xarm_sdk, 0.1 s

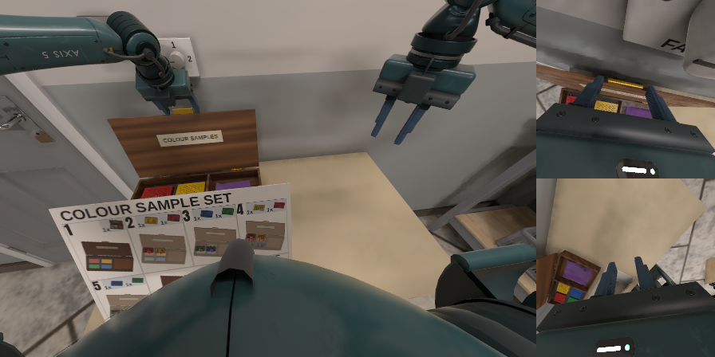R 373 -287 325, 0 1 -100, -71 -71 0, 32. L 636 168 275, 50 0 -86, 0 -100 0, 75. Base. Head -8 48. Camera 107 -11 526, 66 -9 -74, -14 -99 0
right.set_servo_cartesian([372.7, -287.0, 325.5, -179.9, 0.3, -44.9])
right.set_gripper_position(250)
left.set_servo_cartesian([635.9, 168.4, 275.5, 180.0, -30.2, 0.3])
left.set_gripper_position(576)
base.move(0.0, 0.0, 0.0)
head.move(-8.0, 47.9)

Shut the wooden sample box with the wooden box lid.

left.set_servo_cartesian([636.9, 169.3, 272.7, 180.0, -30.2, 0.3])
base.move(0.0, -0.1, 0.0)
